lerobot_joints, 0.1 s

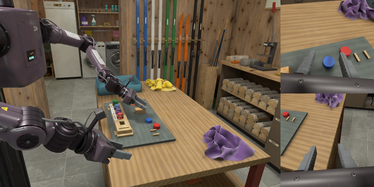R joints 7 94 -46 120 2 -3 -106, 485 -292 1033, 71 42 -57, 50 -86 -1, 45. L joints 65 54 -107 104 9 -43 -92, 591 176 970, 83 -12 -55, -14 -99 0, 50. Torso joints 857. Base. Camera 505 -786 1414, 6 93 -36, 100 -6 1
{"right_j1.pos": 6.6, "right_j2.pos": 94.2, "right_j3.pos": -45.8, "right_j4.pos": 120.4, "right_j5.pos": 1.6, "right_j6.pos": -2.9, "right_j7.pos": -105.9, "right_grip.pos": 41, "left_j1.pos": 65.0, "left_j2.pos": 54.0, "left_j3.pos": -107.4, "left_j4.pos": 104.0, "left_j5.pos": 9.5, "left_j6.pos": -42.7, "left_j7.pos": -91.7, "left_grip.pos": 45, "t1.pos": 857.4, "forward.pos": 0.0, "left.pos": 0.0, "turn_left.pos": 0.0}

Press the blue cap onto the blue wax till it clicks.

{"right_j1.pos": 6.5, "right_j2.pos": 94.4, "right_j3.pos": -45.9, "right_j4.pos": 120.5, "right_j5.pos": 1.9, "right_j6.pos": -2.9, "right_j7.pos": -105.9, "right_grip.pos": 41, "left_j1.pos": 62.7, "left_j2.pos": 49.1, "left_j3.pos": -107.9, "left_j4.pos": 97.7, "left_j5.pos": 11.8, "left_j6.pos": -41.4, "left_j7.pos": -91.7, "left_grip.pos": 48, "t1.pos": 857.5, "forward.pos": 0.0, "left.pos": 0.0, "turn_left.pos": 0.0}
